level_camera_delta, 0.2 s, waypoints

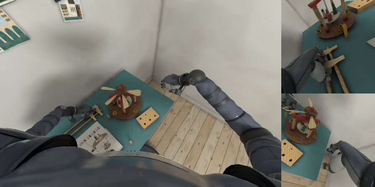R 171 554 380, 3 100 5, -71 -1 70, 30, tips 15 25 124, 24 69 125, 7 70 126, -9 40 65, -21 39 60. L -397 807 298, 11 99 -11, -67 -1 -74, 14, tips 17 -25 107, 17 -66 108, 6 -43 71, -10 -41 63, -22 -39 57. Base. Camera 817, 0 85 53, 100 0 0

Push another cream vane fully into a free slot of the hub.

R500500500500500500499t500500500m500500500l500500500 L500488500500500500497t500498499i500502499m500500499r500500499l500500500 B500500500
